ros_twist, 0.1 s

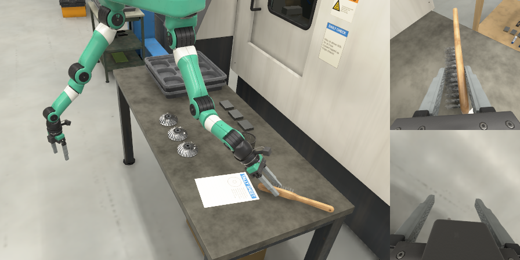R 352 -295 496, 0 0 -100, 0 -100 0, 80. L 174 773 756, -15 74 -66, 98 19 0, 36. Base. Camera 1083 992 1627, -68 -44 -58, -57 82 4

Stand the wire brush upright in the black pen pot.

right_twist: {linear: {x: 0.000, y: 0.000, z: 0.000}, angular: {x: 0.00, y: 0.00, z: 0.00}}
right_gripper: {position: 0.080}
left_twist: {linear: {x: -0.078, y: -0.086, z: 0.001}, angular: {x: -0.01, y: 0.00, z: 0.74}}
left_gripper: {position: 0.001}
cmd_vel: {linear: {x: 0.000, y: 0.000}, angular: {z: 0.00}}
